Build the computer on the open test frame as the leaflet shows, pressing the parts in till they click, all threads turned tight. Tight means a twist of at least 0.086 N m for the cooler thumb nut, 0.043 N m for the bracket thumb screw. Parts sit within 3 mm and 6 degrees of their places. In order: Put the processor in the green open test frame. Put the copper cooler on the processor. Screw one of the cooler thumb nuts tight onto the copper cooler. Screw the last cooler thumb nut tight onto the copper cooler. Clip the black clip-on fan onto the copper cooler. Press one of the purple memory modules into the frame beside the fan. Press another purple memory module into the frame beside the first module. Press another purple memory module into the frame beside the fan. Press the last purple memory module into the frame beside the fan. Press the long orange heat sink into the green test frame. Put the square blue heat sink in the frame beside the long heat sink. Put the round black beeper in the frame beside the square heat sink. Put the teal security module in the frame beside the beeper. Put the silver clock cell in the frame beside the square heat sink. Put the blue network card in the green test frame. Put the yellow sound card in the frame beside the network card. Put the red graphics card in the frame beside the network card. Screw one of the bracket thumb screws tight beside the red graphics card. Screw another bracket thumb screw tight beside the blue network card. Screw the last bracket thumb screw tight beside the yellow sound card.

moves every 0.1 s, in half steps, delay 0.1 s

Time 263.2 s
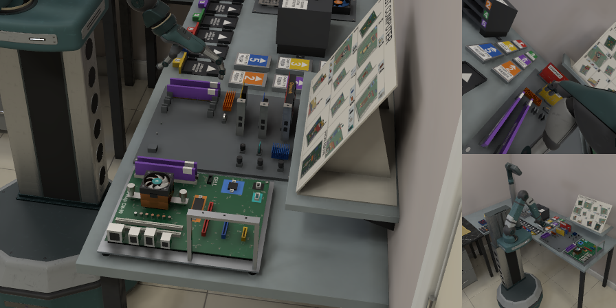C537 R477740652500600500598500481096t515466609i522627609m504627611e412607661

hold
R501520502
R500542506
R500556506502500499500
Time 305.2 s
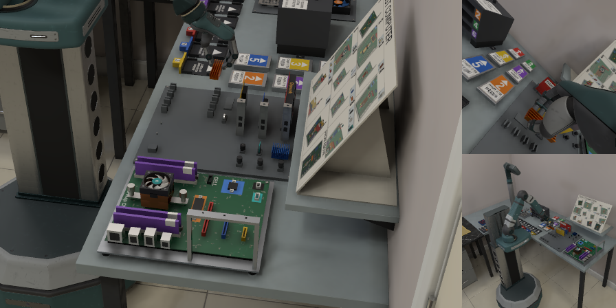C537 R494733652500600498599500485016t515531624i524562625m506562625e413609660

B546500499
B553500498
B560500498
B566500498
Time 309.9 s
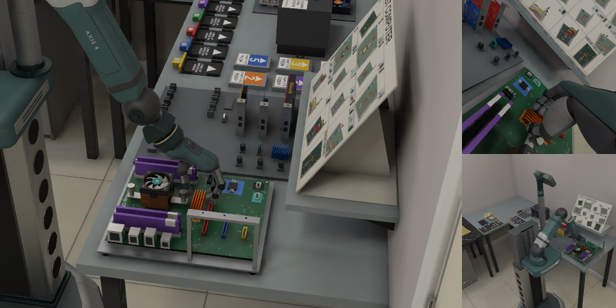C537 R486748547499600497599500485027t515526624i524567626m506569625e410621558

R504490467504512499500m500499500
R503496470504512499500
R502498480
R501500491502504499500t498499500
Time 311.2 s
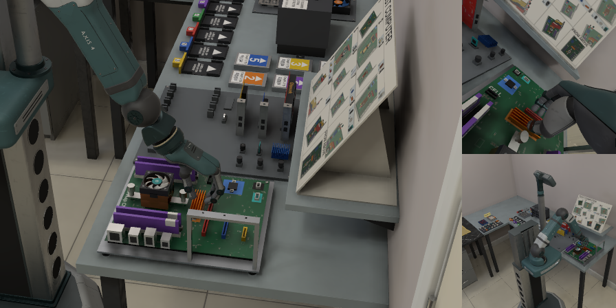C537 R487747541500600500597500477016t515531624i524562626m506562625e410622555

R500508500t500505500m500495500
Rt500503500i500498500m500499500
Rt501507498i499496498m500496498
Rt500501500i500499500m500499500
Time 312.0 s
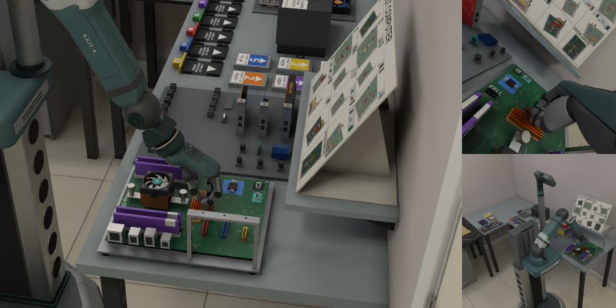C537 R487748541500600500597500477000t516543623i523553624m506553624e410622555

R497500499
hold
hold
hold
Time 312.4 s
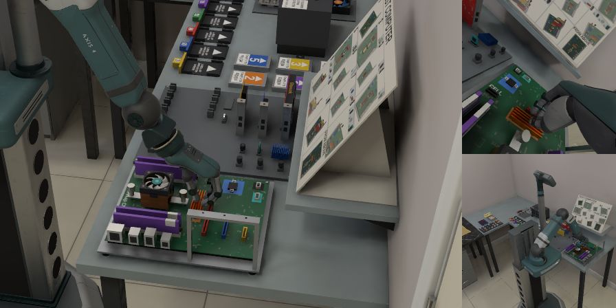C537 R487748541500600500597500477004t515538624i524556625m506556625e410622555

R500504500
R500510500
R500514500
R500518500
R500522500
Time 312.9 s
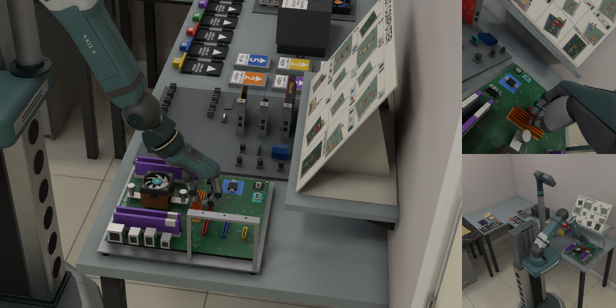C537 R487749541500600500597500477004t515538624i524556625m506556625e411623555

R499526498
R499528498t501500500
hold
hold
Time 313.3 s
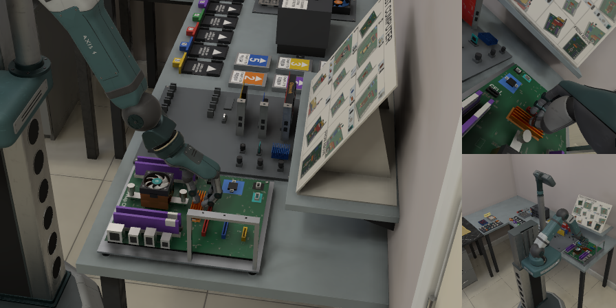C537 R487749541500600500597500477004t514538624i524556625m506556625e411623555

R499502498t502492500i500506500m500506500
R504482501498498501500t502491500
R533470506499496496500t502490501
R564468516498494492500t500498500
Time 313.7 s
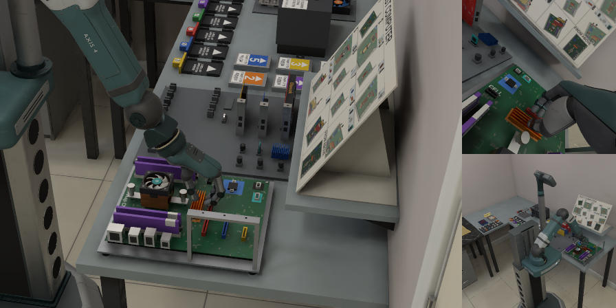C537 R489746541500600500598500478017t516530624i524562625m506562625e410622556

R588484521499494490500t499501500
R596498520499494490500t499502500
R586502519499494490500
R571500518497494490500
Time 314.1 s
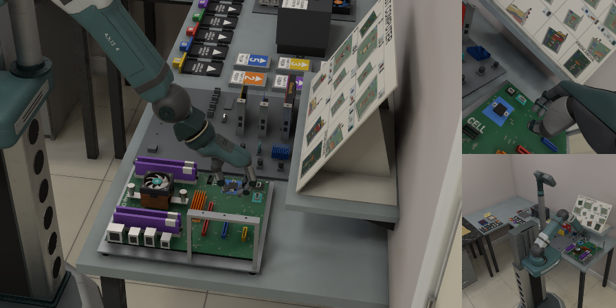C537 R506744545506600499598494482017t515530624i524562625m506562625e414627557

R553500515498496492500
R537500510
R518500505
R505500503499500498500
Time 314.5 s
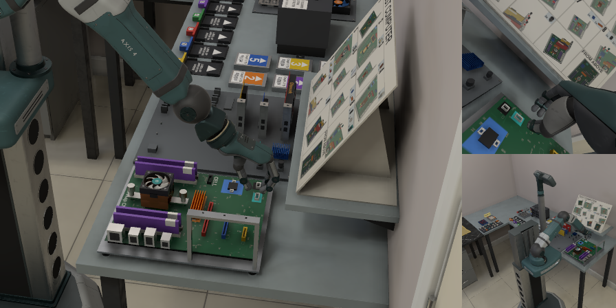C537 R516744547509600498598490485016t515531624i524562625m506562625e419633558

hold
hold
B499500500
B492500500
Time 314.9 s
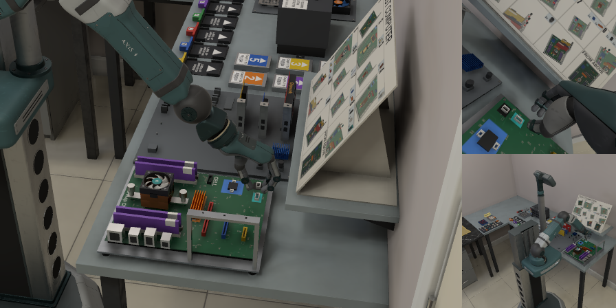C537 R516745547510599498598490485016t515531624i524562625m506562625e419634559

B480500500
B465500500
B452500500
B442500500
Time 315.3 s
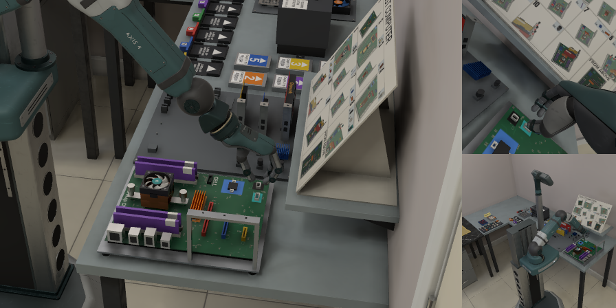C537 R518745557510599498598490485016t515531624i524562625m506562625e420634566

B437500500
B437500500
B441500501
B448500501
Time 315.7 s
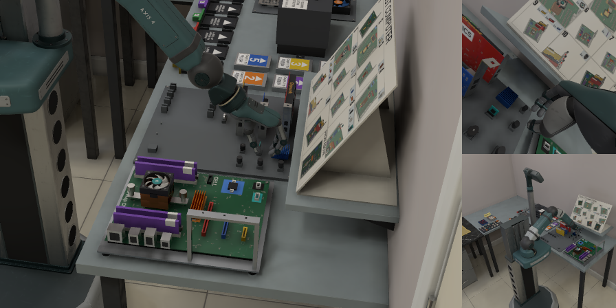C537 R522745585510599498598490485016t515531624i524562625m506562625e425634596

B460500500
B474500500
B489500500
hold
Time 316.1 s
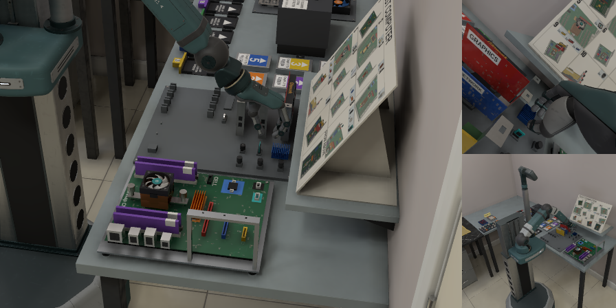C537 R524745597510599498598490485016t515531624i524562625m506562625e427634609

hold
hold
hold
hold
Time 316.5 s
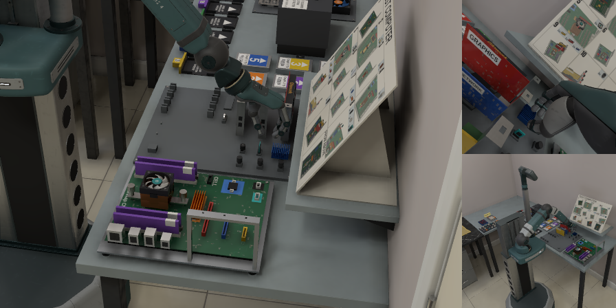C537 R524745597510599498598490485016t515531624i524562625m506562625e427634608

hold
R508506498t500488500i500512500m500513500
R516514497t500485500i500516500m500516500
R520518496i500513500
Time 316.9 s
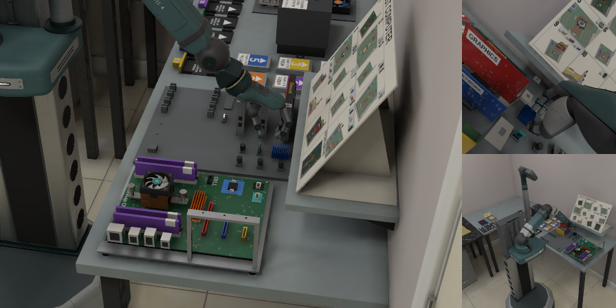C537 R526746597510599498598490485035t515522625i524572626m506572625e428636608

R520520496
R524528495
R527538492
R519538494
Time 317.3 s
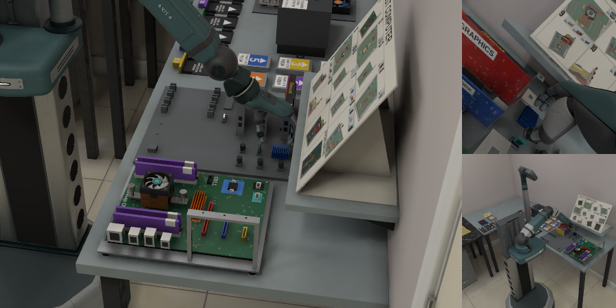C537 R531752595510600498598490485047t515516624i524578626m506578625e432643607

R508528498
R500514500
hold
hold
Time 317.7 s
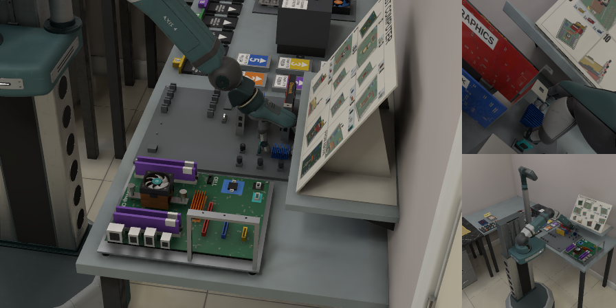C537 R532756595510599498598490485047t515516624i524578626m506578625e433647607

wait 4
R501500502
hold
hold
hold
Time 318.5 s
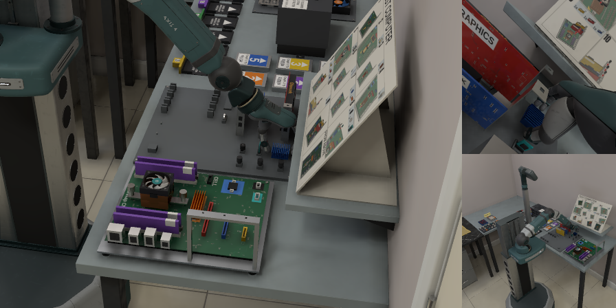C537 R532756595510599498598490485047t515516624i524578626m506578625e433647607

Rt500506500i500495500m500495500
hold
Ri500494500m500495500
Rt500504500i500494500m500495500
Rt500501500i500499500m501500500
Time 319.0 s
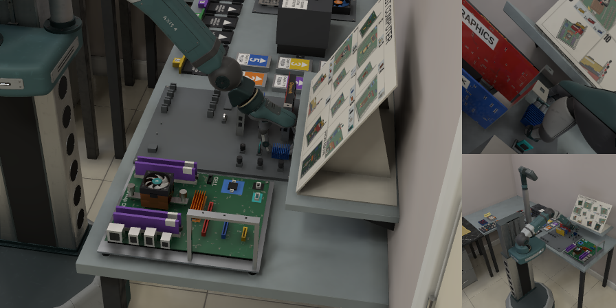C537 R532756595510599498598490485038t515520624i524573626m506573625e433647607

Rt501511498i499496499m500497499
Rt502521495i499491498m500492497
Rt502526492i498487496m499488496
Rt502525493
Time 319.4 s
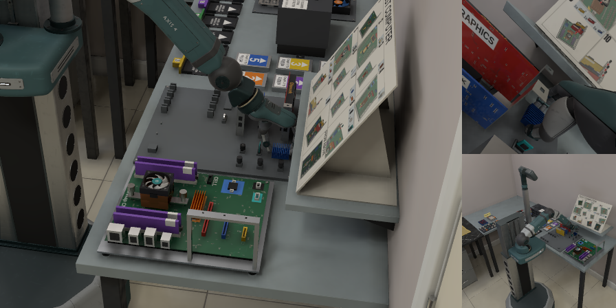C537 R532756595510599498598490485035t515522624i524572626m507572625e433647607

Rt502526492i498486496m499487496
Rt502525493
Ri499486497
hold
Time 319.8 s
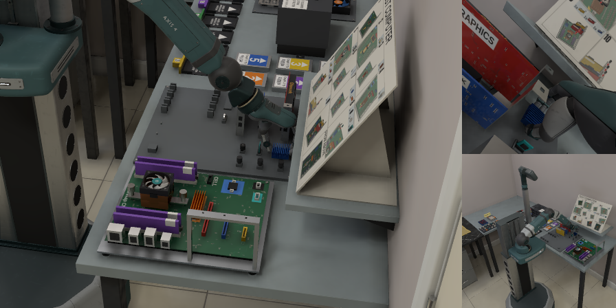C537 R532756595510599498598490485034t515522624i523572625m506572625e433647607

R498490501
R494474502
R474458504
R442448510
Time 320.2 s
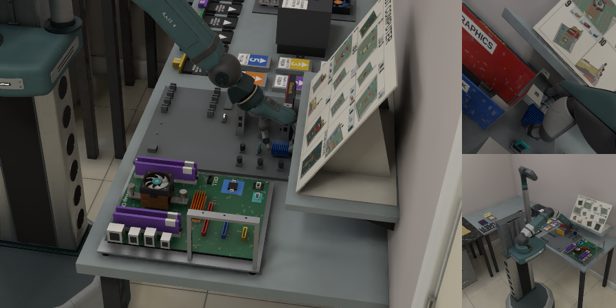C537 R531753596510599498598490485034t515522624i524571625m506572625e433645607

R420452512
R415464516
R427478514
R447488510
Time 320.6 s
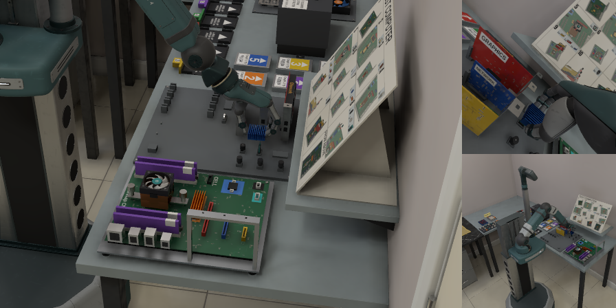C537 R516744598511599498598489485034t515522624i524571625m506572625e425630608

R468494506
R486498502
hold
hold
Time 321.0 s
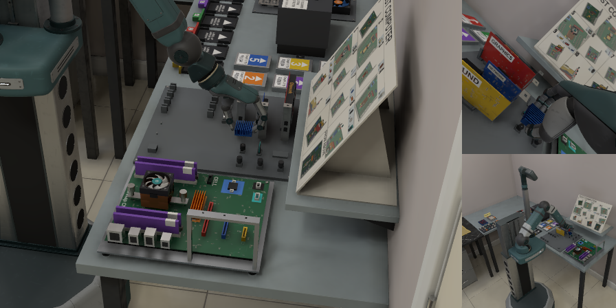C537 R510743599510599498598490485034t515522624i524571625m506572625e421624609

hold
B504500500
B514500500
B530500500
B544500499
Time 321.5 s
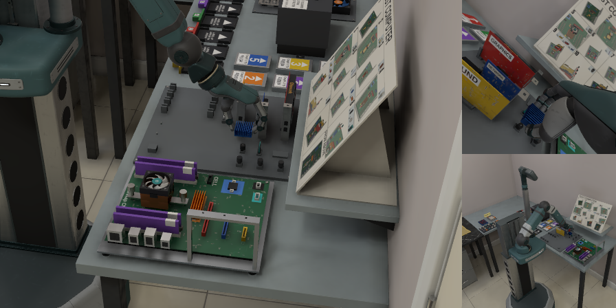C537 R510743598510599498598490485034t515522624i524571625m506572625e421624607

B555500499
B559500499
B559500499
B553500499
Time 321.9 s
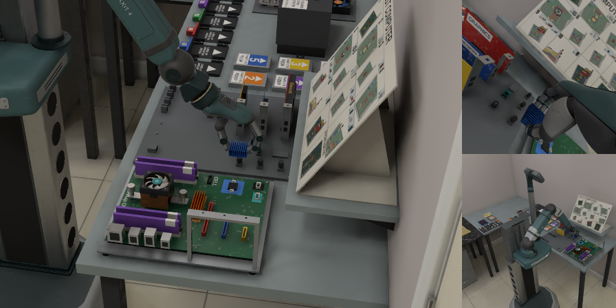C537 R506743576510599498598490485034t515522624i524571625m506572625e417624586

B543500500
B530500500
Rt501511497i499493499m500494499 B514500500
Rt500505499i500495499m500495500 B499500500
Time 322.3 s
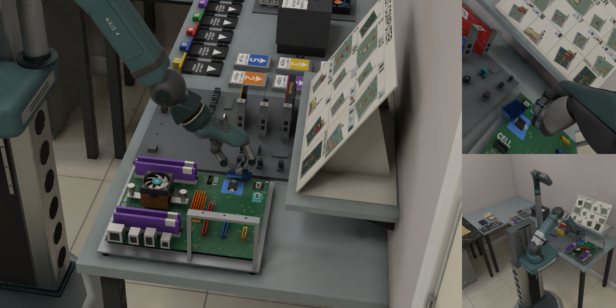C537 R503743557510599498598490485000t517546618i522558622m506560621e414624567

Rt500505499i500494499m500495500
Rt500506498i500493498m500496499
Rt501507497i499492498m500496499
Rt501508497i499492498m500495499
